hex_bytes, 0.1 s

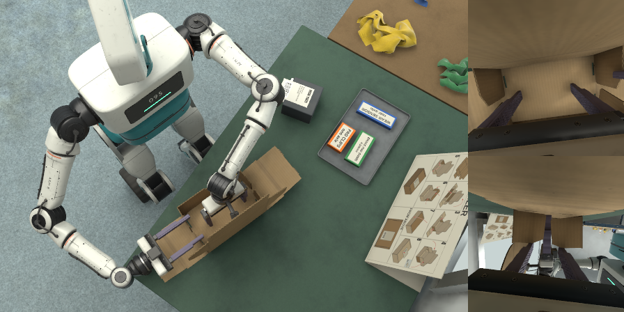R -145 1456 271, 80 4 59, -59 -6 81, 64. L -43 1530 343, 4 100 -6, -81 0 -59, 127. Base. Camera 2346, -1 94 33, 100 1 0

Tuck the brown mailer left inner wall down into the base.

8077F182C8157FD7D98EA800800800800800800000800800800
